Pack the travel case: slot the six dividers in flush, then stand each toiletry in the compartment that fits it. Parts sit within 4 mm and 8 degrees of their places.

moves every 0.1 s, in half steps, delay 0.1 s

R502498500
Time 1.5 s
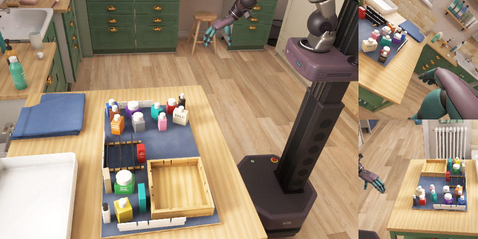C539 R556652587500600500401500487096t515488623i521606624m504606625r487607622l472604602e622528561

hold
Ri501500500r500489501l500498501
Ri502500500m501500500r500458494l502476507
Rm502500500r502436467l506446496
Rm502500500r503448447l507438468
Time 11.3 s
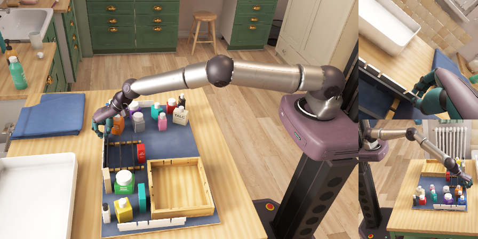C539 R437706477496600499401496483001t515539625i524555626m506555626r490540566l479539559e542617460

Rt500507498i499498499m500499499r500500499
Rt501512496i499496498m500497498r500500497l500500497
Rt501513495i498494497m499495497l501500497
R504494501m499494497r500500497
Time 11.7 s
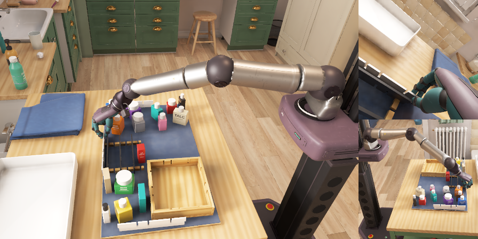C539 R437706477496600499401496483000t515540625i524555626m506556625r490540564l478539558e542618460

R504484501t501512495i498492497m499493497r500500497l501501498
R502464500i499493498l501500498
R502440500r500500497l500500498
R507418497t502513496m500495498r500500497l500500498e508440491
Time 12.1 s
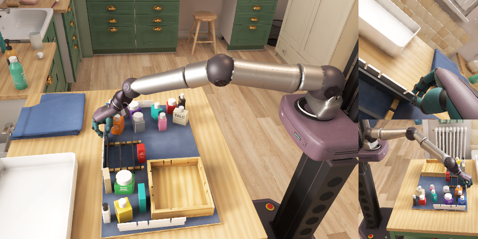C539 R437704477496600499401496483000t515540624i524555625m506555625r490540561l479540555e542616460

R516404493
R535408487r500501497l500501498
R562424478
R589448465
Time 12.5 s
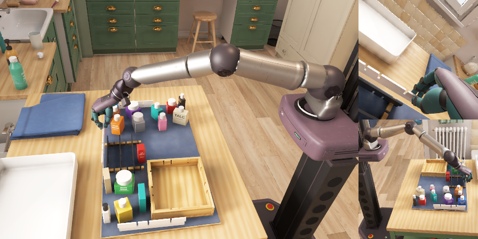C539 R440690476496600499401496483000t515540625i524555626m506555625r490541558l479540553e545600456

R611470455r499501499l500501499
R627486446500500500500
R638496444e564386498
R642500443r500501499l500500499e564394515
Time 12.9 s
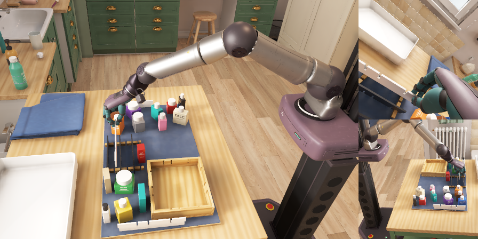C539 R456685469495600499401495484000t515540625i524555626m506555625r490542557l478542552e554580452

R642500443e566404527
R642500443e564418517
R642500443e561432482
R644502443e559446438
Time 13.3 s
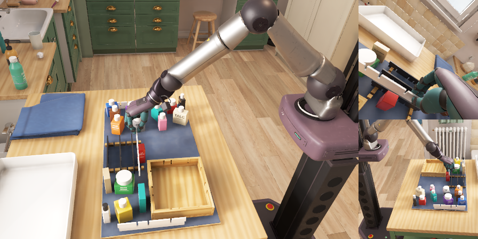C539 R475685461494600499401494484000t515540625i524555626m506555625r490542556l478541551e562568455

R642502443500500498500e560456412
R640504444500502498500e562466404
R639504446
R633514449
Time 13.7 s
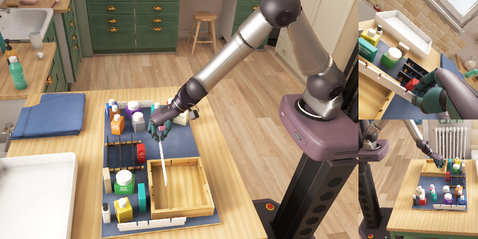C539 R497685451495600499401495484000t515540625i524555626m506555625r490542556l478541551e572561443

R622528453
R601536463
R575536474
R548526485
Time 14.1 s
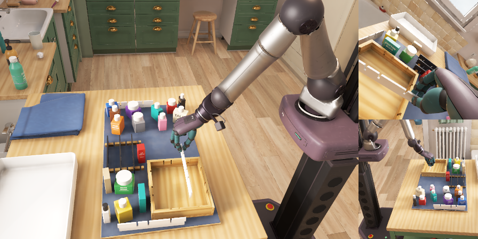C539 R519689443496600499401495485000t515540625i524555626m506555625r490542556l478541551e580561427

R526516493
hold
hold
hold
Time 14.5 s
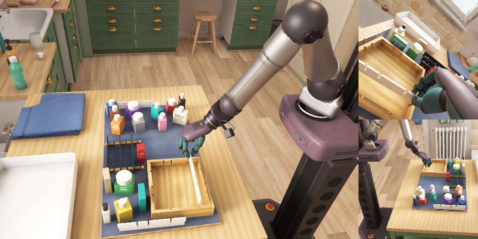C539 R523692441496600500401496485000t515540625i524555626m506555625r490542556l478541551e580562424

hold
hold
R502498502
hold
R504498503
hold
hold
R502498502
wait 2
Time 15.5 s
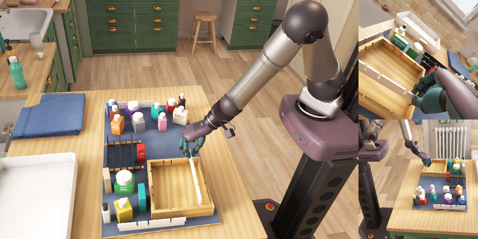C539 R523692441496600500401496485000t515540625i524555626m506555625r490542556l478541551e580562424

R501500504496500501500
R501504504492502500500
R501508506486502499500
R501512506482502500500
R501512504484500501500
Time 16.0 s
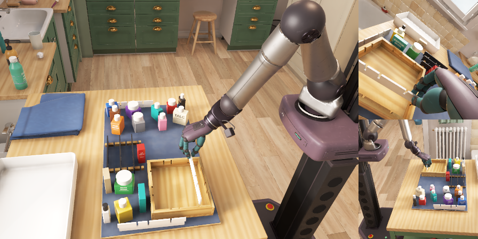C539 R523693441496600496401495485000t515540625i524555626m506555625r490542556l478541551e578563426

R501514504
R502514502
R502514502
R502514502
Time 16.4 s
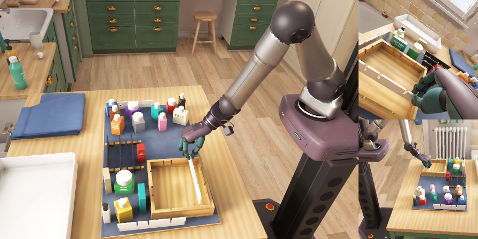C539 R523695441495599489401494486000t515540625i524555626m506555625r490542556l478541551e573565429

R502514502e488518487
R502516502
R502514502
R502512502
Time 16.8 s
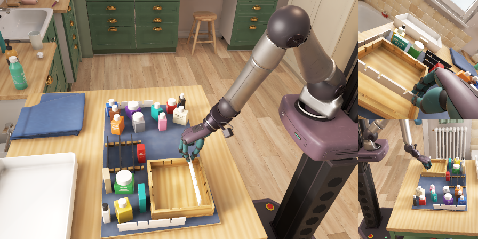C539 R523698441495599489401494486000t515540625i524555626m506555625r490542556l478541551e572568427

R502508502
R500506502
hold
R502504502
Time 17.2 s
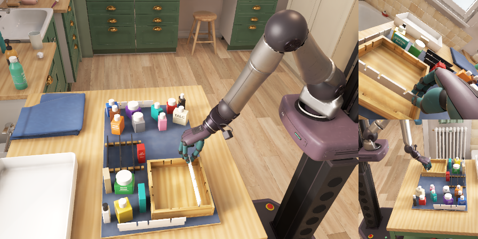C539 R523699441495599489401494486000t515540625i524555626m506555625r490542556l478541551e571569426

R501504504
R501504504i498492497r500501500
R501504504
R502502502502500500500
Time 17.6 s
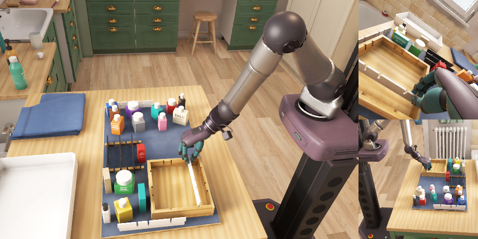C539 R523700442495599489401494486000t515540625i524554626m506555625r490543556l478541551e570570426

R502500500504500501500
R502498500506500501500
R504498499506500501500
hold
